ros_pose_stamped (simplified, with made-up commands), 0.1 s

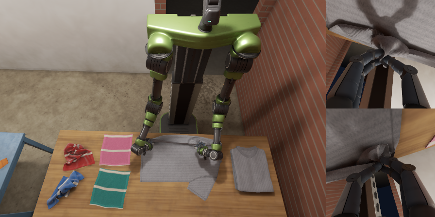R 317 -327 829, -60 0 -80, -22 -96 17, 0, tips 0 -6 144, 12 8 146, -12 7 145. L 362 106 863, -63 0 -78, 15 -98 -12, 0, tips 0 11 144, 12 -2 146, -12 -2 145. Base. Camera 752 -211 2293, -46 1 -89, 1 100 0
right_pose: {position: {x: 0.3167, y: -0.3272, z: 0.8290}, orientation: {x: 0.938, y: -0.134, z: -0.315, w: 0.048}}
right_gripper: {position: 0.0000}
right_thumb: {thumb_x: 0.0000, thumb_y: -0.0062, thumb_z: 0.1441}
right_index: {index_x: 0.0115, index_y: 0.0081, index_z: 0.1457}
right_middle: {middle_x: -0.0115, middle_y: 0.0074, middle_z: 0.1453}
left_pose: {position: {x: 0.3621, y: 0.1059, z: 0.8635}, orientation: {x: -0.938, y: -0.093, z: 0.332, w: 0.034}}
left_gripper: {position: 0.0000}
left_thumb: {thumb_x: 0.0000, thumb_y: 0.0108, thumb_z: 0.1442}
left_index: {index_x: 0.0115, index_y: -0.0021, index_z: 0.1457}
left_middle: {middle_x: -0.0115, middle_y: -0.0017, middle_z: 0.1451}
base: {forward: 0.0000, left: 0.0000, turn_left: 0.000}

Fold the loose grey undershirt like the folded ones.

right_pose: {position: {x: 0.3224, y: -0.3274, z: 0.8255}, orientation: {x: 0.931, y: -0.138, z: -0.333, w: 0.052}}
right_thumb: {thumb_x: 0.0000, thumb_y: 0.0186, thumb_z: 0.1289}
right_index: {index_x: 0.0115, index_y: -0.0110, index_z: 0.1364}
right_middle: {middle_x: -0.0115, middle_y: -0.0107, middle_z: 0.1362}
left_pose: {position: {x: 0.3829, y: 0.1064, z: 0.8471}, orientation: {x: -0.932, y: -0.087, z: 0.350, w: 0.034}}
left_gripper: {position: 0.0005}
left_thumb: {thumb_x: 0.0000, thumb_y: -0.0141, thumb_z: 0.1300}
left_index: {index_x: 0.0115, index_y: 0.0173, index_z: 0.1351}
left_middle: {middle_x: -0.0115, middle_y: 0.0163, middle_z: 0.1349}
